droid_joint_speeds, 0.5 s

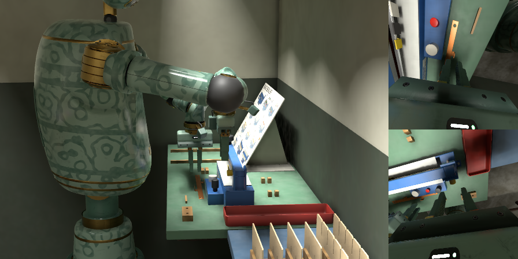R joints 83 24 -92 114 -136 107 -124, 366 -57 987, -1 0 -100, -1 -100 0, 38. L joints 50 38 -79 129 92 -119 35, 289 129 897, 0 0 -100, -100 0 0, 14. Torso joints 391. Base. Camera 209 -1718 1425, 4 98 -21, 100 -5 -1

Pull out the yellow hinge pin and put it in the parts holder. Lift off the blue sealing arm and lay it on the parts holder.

[0.00, 0.00, 0.00, 0.00, 0.00, 0.00, 0.00, 0.66, 0.53, -0.06, 0.16, -0.15, 0.71, -0.18, 0.05, 0.58, 0.001, 0.000, 0.000, 0.000]
